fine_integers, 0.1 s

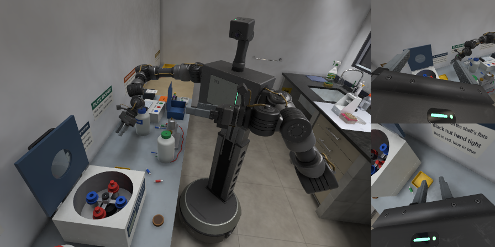R 579 -381 246, 67 0 -74, -4 -100 -3, 30. L 547 158 643, 41 -91 -7, -87 -37 -32, 110. Base. Camera 961 503 940, -61 -57 -56, -71 70 7
57879,-38113,24613,-29189,696,-11258,2987,54698,15790,64328,14586,-13245,16884,11000,0,0,0

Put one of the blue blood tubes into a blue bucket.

54216,-42936,24803,-29493,2411,-11133,2987,54699,15813,64324,14593,-13243,16888,11000,0,0,4
